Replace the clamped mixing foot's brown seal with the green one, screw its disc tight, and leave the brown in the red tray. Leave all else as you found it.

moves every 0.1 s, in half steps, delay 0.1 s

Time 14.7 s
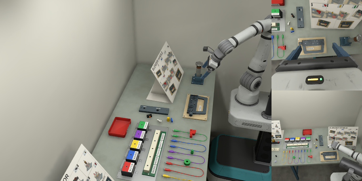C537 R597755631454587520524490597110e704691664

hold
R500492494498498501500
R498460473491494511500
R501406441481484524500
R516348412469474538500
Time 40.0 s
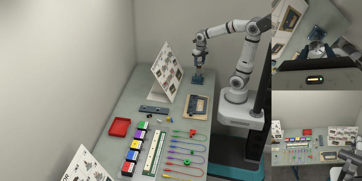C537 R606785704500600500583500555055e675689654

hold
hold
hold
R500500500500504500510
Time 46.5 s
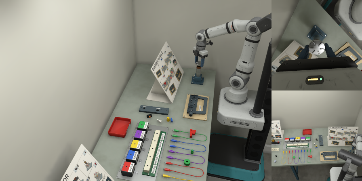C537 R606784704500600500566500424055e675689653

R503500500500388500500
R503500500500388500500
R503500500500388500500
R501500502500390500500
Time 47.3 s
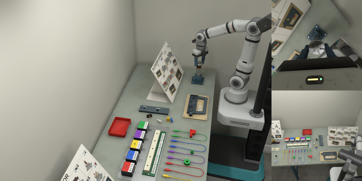C537 R606784704500600500580500560055e675689653

R500500500500486500500
hold
hold
R500500500500504500510
R500500500500510500509
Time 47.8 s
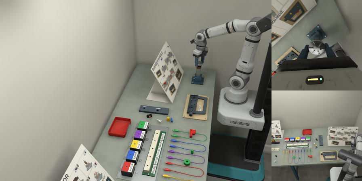C537 R606784704500600500576500565055e675689653

R500500500500532500500
R500500500500558500500
R500500500500584500500
R500500500500600500500
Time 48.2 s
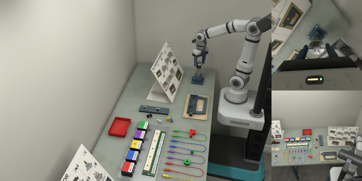C537 R606784704500600500592500538064e675689653

R500498500502608499500
R500498500502610499500
R500500500500612500500
R500500500500612500500
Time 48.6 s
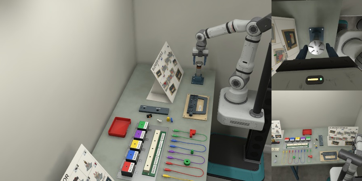C537 R606784704500600500592500461064e675689653

R500500500500612500500
R500500500500610500500
R500500500500610500500
R500500500500612500500
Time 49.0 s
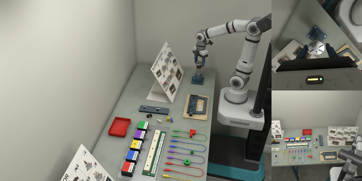C537 R606784704500600500535500406064e675689653

R500500500500612500500
R500500500500610500500
R500500500500610500500
R500500500500612500500
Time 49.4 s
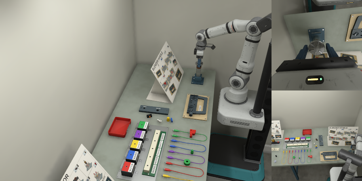C537 R606784704500600500456500410064e675689653

R500500500500612500500
R500498500500612500500
R500498500500610500500
R500500500500610500500
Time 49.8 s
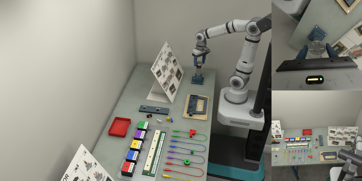C537 R606784704501600500404501471064e675689654

R500500500500612500500
R500500500500612500500
R500500500501610502500
R500500500501610502500
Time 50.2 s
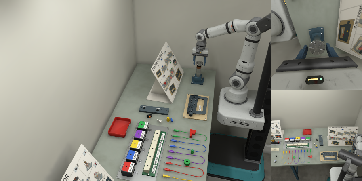C537 R606784704501600500414501550064e675689653

R500500500500612500500
R500500500500612500500
R500500500500610500500
R500498500500608500500
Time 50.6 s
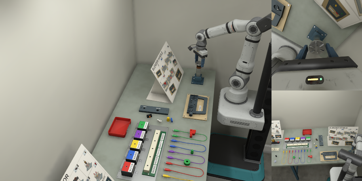C537 R606784704500600500477500597064e675689653

R500500500500594500500
R500500500500572500500
R500500500500540500500
R500498500500514500500
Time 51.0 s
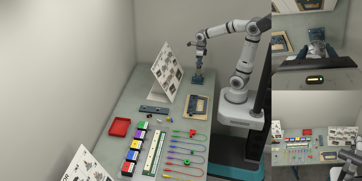C537 R606784704500600500538500593064e675689653

hold
R500500500
R500500500500498500460
R500500500500496500460
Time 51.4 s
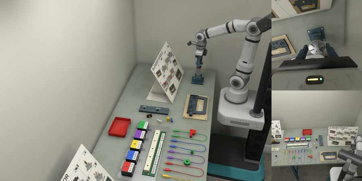C537 R606784704500600500540500592064e675689653

R500500500500490500460
R500500500500468500460
R499500498500442500490
R499500498500416500490
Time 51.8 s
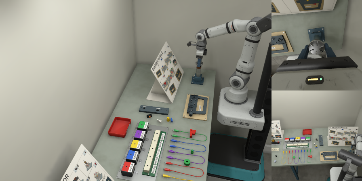C537 R607784704500600500518500598054e675689653

R499500498500398500490
R499500498500390500500
R499500498500388500500
R499500498500388500500
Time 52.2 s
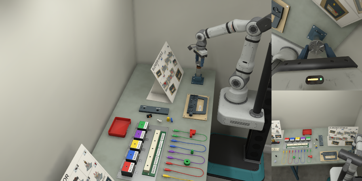C537 R607784705500600500444500583054e675689653

R500500497500388500500
R500500497500388500500
R500500497500388500500
R500500497500388500500
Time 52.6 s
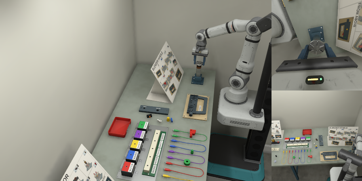C537 R606784705500600500401500516054e675689653

R500500497500388500500
R502500496500388500500
R502500496500388500500
R502500496500388500500
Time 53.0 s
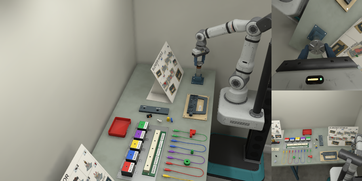C537 R606784705500600500420500439054e675689653

R503500497500388500500
R503500497500388500500
R503500497500388500500
R503500497500388500500
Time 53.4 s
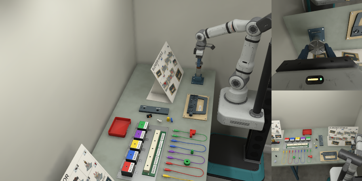C537 R606784705500600500489500401054e675689653

R504500499500388500500
R504500499500388500500
R504500499500388500500
R503500500500388500500
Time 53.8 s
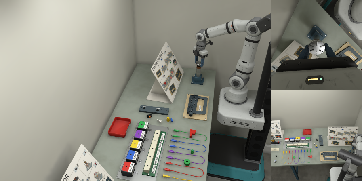C537 R606784704500600500565500424054e675689653

R503500500500388500500
R503500500500388500500
R503500500500388500500
R501500502500388500500
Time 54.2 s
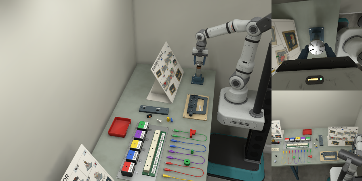C537 R606784704500600500600500496054e675689653

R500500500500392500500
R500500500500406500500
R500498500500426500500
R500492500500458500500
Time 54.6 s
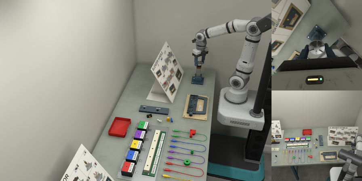C537 R606784704500600500580500560054e675689653

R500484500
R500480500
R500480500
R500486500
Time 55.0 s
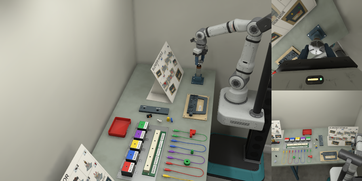C537 R606781704500600500576500565054e676690653

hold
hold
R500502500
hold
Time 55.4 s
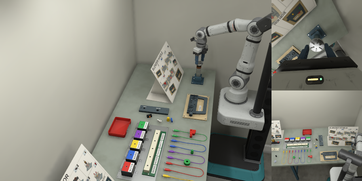C537 R606780704500600500576500565050e677690652

R500500500500500500490
R500502500500500500516
hold
hold
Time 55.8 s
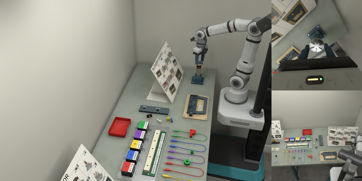C537 R606780704500600500576500565062e677690652

hold
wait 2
R500508500
R500516500
R501520502
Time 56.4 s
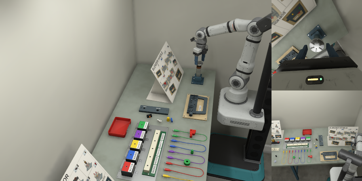C537 R606781704500600500576500565066e676690653

R501520502
hold
hold
R500500500
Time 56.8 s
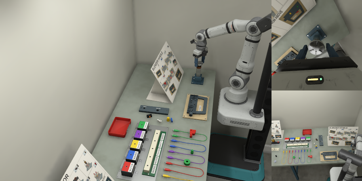C537 R607784704500600500576500565066e675689653

hold
R500500500500500500460
R499498498500500500460
R499498498500500500460
R500500500500500500460
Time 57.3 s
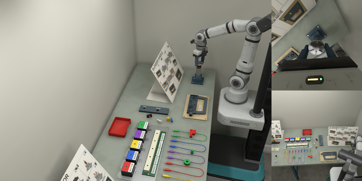C537 R606784704500600500576500565055e675689653

R500500500500500500490
R500500500500500500490
R500500500500500500490
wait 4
R500492500
R500484500
R500476500
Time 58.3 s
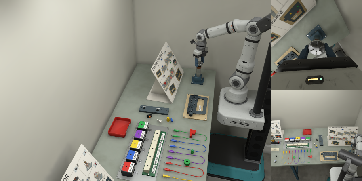C537 R606784704500600500576500565054e675690653

R500470500
R500468500
hold
hold
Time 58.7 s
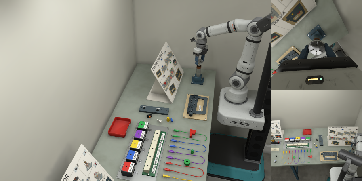C537 R606780704500600500576500565054e677690652

hold
R495486491500502500500
R484478482500506500500
R467486460500512500500
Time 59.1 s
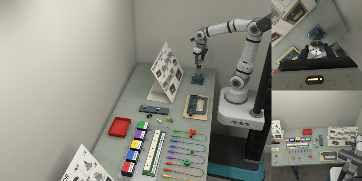C537 R605779703500600500577500564054e677690652

R453506440500516500500
R445534434500520500500
R447558437498520501500
R457578448498520501500
